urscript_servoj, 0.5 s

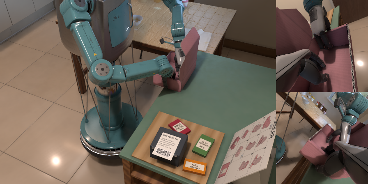R joints 49 31 -66 90 76 -57 -44, 427 -66 820, 0 0 -100, 5 100 0, 24, tips 15 32 123, 21 71 125, 4 72 124. L joints 56 31 -81 99 42 -55 26, 440 58 819, -8 8 -99, -69 71 11, 22, tips 16 -28 124, 21 -66 125, 4 -65 125. Torso joints 345. Base. Camera 832 -1137 1780, -36 66 -66, 89 46 -2
servoj([0.8470, 0.5416, -1.1546, 1.5654, 1.3262, -0.9925, -0.7700]) # right
rq_move(190) # right
set_thumb([0.015, 0.032, 0.123]) # right
set_index([0.021, 0.071, 0.125]) # right
set_middle([0.004, 0.072, 0.124]) # right
servoj([0.9710, 0.5420, -1.4068, 1.7277, 0.7326, -0.9645, 0.4526]) # left
rq_move(196) # left
set_thumb([0.016, -0.028, 0.124]) # left
set_index([0.021, -0.066, 0.125]) # left
set_middle([0.004, -0.065, 0.125]) # left
set_torso([0.345])
set_base([0.000, 0.000, 0.0000])

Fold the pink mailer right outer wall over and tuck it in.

servoj([0.8333, 0.5561, -1.1376, 1.5635, 1.3595, -0.9750, -0.8100]) # right
rq_move(236) # right
set_thumb([0.017, 0.050, 0.118]) # right
set_index([0.021, 0.059, 0.122]) # right
set_middle([0.004, 0.068, 0.123]) # right
servoj([0.9629, 0.5322, -1.4206, 1.7029, 0.7317, -0.9675, 0.4458]) # left
rq_move(179) # left
set_thumb([0.015, -0.029, 0.124]) # left
set_index([0.021, -0.078, 0.128]) # left
set_middle([0.004, -0.066, 0.125]) # left
